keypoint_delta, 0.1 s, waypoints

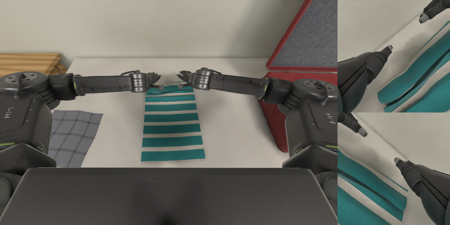R 82 487 442, -13 99 11, -13 -13 98, 25, tips 47 87 63, 23 120 81, 4 129 85, -15 121 82, -33 103 72. L -75 488 433, 12 98 12, -3 13 -99, 24, tips 46 -87 62, 22 -118 85, 4 -129 86, -15 -122 82, -33 -105 70. Base. Head 0 60. Camera 1285, 0 87 50, 100 0 0

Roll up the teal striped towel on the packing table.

R503484536493495468498509460t500500500i500500500m500500500r500500500l500500500 L495484536509495468505508460t500499500i500497496m500500501r500501501l500500500 B501500500 E500500
